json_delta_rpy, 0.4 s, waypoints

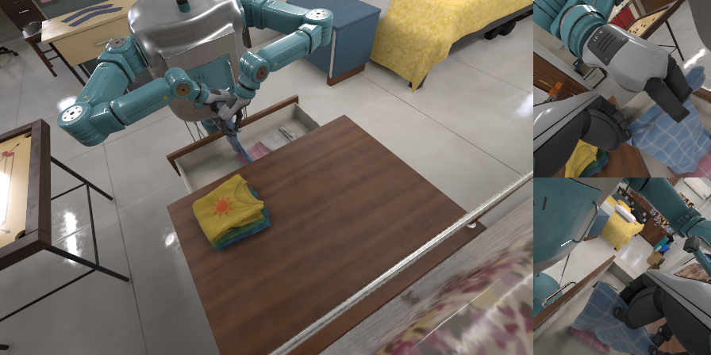R 364 -37 852, -7 0 -100, 0 100 0, 0, tips 16 44 122, 22 58 124, 4 60 124. L 457 -40 851, 0 0 -100, 0 100 0, 0, tips 17 -45 121, 22 -58 125, 4 -58 124. Base. Camera 1088 -205 1430, -55 21 -81, 51 85 -12

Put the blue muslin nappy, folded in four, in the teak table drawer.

{"right": {"position": {"x": -0.2, "y": -40.9, "z": -9.2}, "rotation": {"roll": 0.1, "pitch": 0.8, "yaw": -0.1}, "thumb": {"thumb_x": 1.4, "thumb_y": 16.5, "thumb_z": -7.3}, "index": {"index_x": -1.2, "index_y": -13.3, "index_z": -5.2}, "middle": {"middle_x": 0.2, "middle_y": -6.5, "middle_z": -3.0}}, "left": {"position": {"x": 0.9, "y": -41.3, "z": -9.3}, "rotation": {"roll": -0.1, "pitch": -0.2, "yaw": 0.1}, "thumb": {"thumb_x": 0.9, "thumb_y": -17.0, "thumb_z": -8.0}, "index": {"index_x": -1.2, "index_y": 14.9, "index_z": -6.0}, "middle": {"middle_x": 0.3, "middle_y": 5.5, "middle_z": -2.5}}, "base": {"forward": 0.0, "left": -0.1, "turn_left": 0.0}}
